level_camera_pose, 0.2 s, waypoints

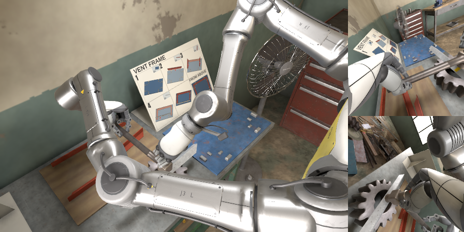R -25 640 490, -31 91 28, -66 0 -75, 12, tips 15 30 134, 17 70 135, 7 47 73, -11 44 65. L -178 657 630, 19 97 -17, -66 0 -75, 6, tips 16 -35 134, 17 -65 135, 7 -48 67, -11 -47 60. Base. Camera 834, 0 68 73, 100 0 0
R494660373469591528434500425012t500500500i500500500m500500500r500500500 L455664408519597483434500425006t500500500i500500500m500500500r500500500 B500500500

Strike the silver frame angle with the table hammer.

R493655373468591528434500425000t505539482i507460480m500500498r500501497 L455664408519597483434500425000t501461481i507539479
